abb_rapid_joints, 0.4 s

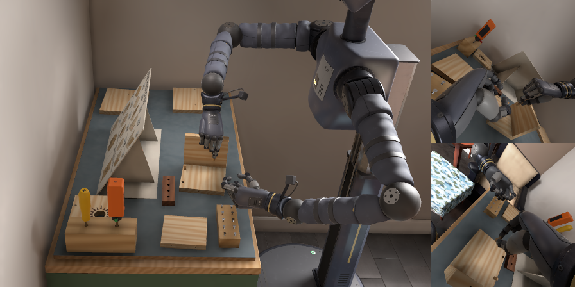R joints 84 17 -97 94 92 -45 -17, 461 100 155, 2 1 -100, 0 100 1, 0, tips 16 38 124, 16 56 125, 6 45 63, -10 43 56, -22 41 51. L joints -16 72 -35 117 64 34 74, 414 224 158, 34 -94 0, -94 -34 0, 10, tips 18 -29 107, 18 -65 108, 6 -43 74, -10 -40 66, -21 -40 59. Torso joints 801. Base. Camera 641 1447 1093, -11 -83 -55, -99 8 8
T_ROB_R: MoveAbsJ [83.6,17.1,-97.1,94.3,92.3,-44.5,-16.8], vmax, fine, tool0;
T_ROB_R: g_MoveTo 0.0;
T_ROB_R: Set_thumb [15.7,38.2,124.0];
T_ROB_R: Set_index [16.1,56.1,125.1];
T_ROB_R: Set_middle [6.1,45.3,62.6];
T_ROB_R: Set_ring [-10.3,42.7,55.8];
T_ROB_R: Set_little [-21.7,41.3,51.1];
T_ROB_L: MoveAbsJ [-16.1,72.2,-34.5,116.6,64.4,33.7,73.6], vmax, fine, tool0;
T_ROB_L: g_MoveTo 9.9;
T_ROB_L: Set_thumb [18.0,-29.4,106.9];
T_ROB_L: Set_index [17.7,-65.3,107.8];
T_ROB_L: Set_middle [6.3,-43.2,74.1];
T_ROB_L: Set_ring [-9.6,-39.8,65.7];
T_ROB_L: Set_little [-21.0,-39.6,59.0];
Set_torso [800.7];
Set_base [0.0,0.0,0.0];

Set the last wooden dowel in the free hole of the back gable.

T_ROB_R: MoveAbsJ [83.8,17.3,-99.5,94.6,82.5,-41.1,-0.4], vmax, fine, tool0;
T_ROB_R: Set_thumb [16.9,49.0,120.0];
T_ROB_R: Set_index [18.0,46.2,121.4];
T_ROB_R: Set_middle [6.1,44.8,63.2];
T_ROB_R: Set_ring [-10.5,43.0,55.3];
T_ROB_R: Set_little [-21.3,40.8,51.3];
T_ROB_L: MoveAbsJ [-16.1,72.1,-34.5,116.6,64.3,33.6,73.6], vmax, fine, tool0;
T_ROB_L: g_MoveTo 9.8;
T_ROB_L: Set_thumb [18.0,-29.5,106.9];
T_ROB_L: Set_middle [6.3,-43.8,73.6];
T_ROB_L: Set_little [-21.6,-39.5,58.4];
Set_base [-0.1,0.0,0.0];
